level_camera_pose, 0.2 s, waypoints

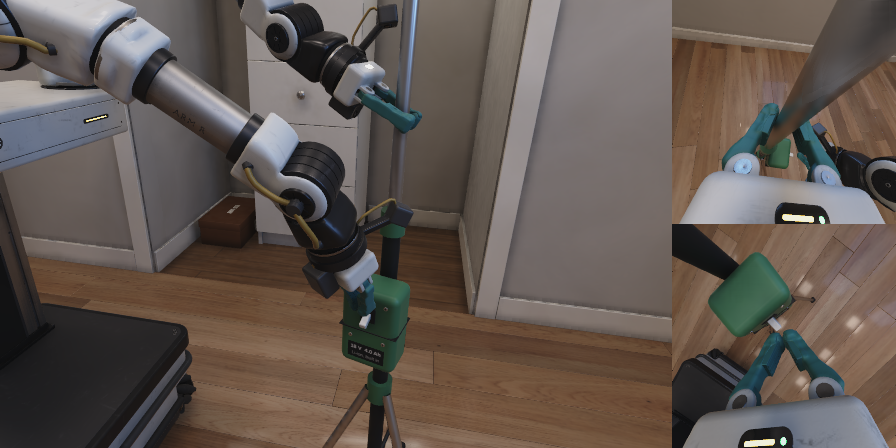R 40 317 471, 33 91 25, 62 -1 -79, 0. L 92 102 565, 77 50 -40, -46 0 -89, 12. Camera 904, 1 41 91, 100 -2 0
R510579368533591525562499421000 L523526391577550460454500411012

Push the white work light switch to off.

R509578366533591525562499421000 L523526391577550460454500411052
